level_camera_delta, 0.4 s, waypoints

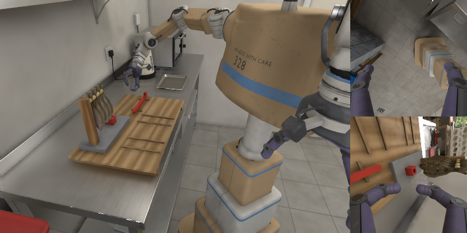R -224 451 956, -20 56 -81, -33 -81 -48, 24, tips 0 -21 130, 0 20 131. L 202 263 223, 0 100 0, -45 0 89, 126, tips 0 75 146, 0 -74 147. Base. Camera 1531, 0 54 84, 100 -1 0

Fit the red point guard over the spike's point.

R539549597513565423501t500500500i500501500 L500500500500500500500 B500500500
